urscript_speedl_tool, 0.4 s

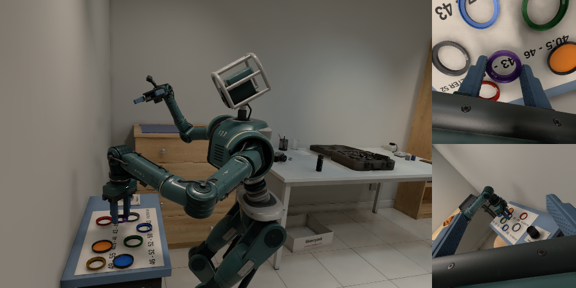R -320 123 1372, -25 14 -96, -88 39 29, 110. L -280 469 866, 0 100 0, -39 0 -92, 46. Base. Camera 524, 2 23 97, 100 -7 0

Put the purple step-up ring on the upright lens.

speedl(in_tool([0.000, 0.000, 0.000, 0.00, 0.00, 0.00]), a=5) # right
rq_move(0) # right
speedl(in_tool([-0.065, -0.134, -0.162, 0.00, 0.00, -1.65]), a=5) # left
rq_move(154) # left
set_base([0.000, 0.000, 0.000])
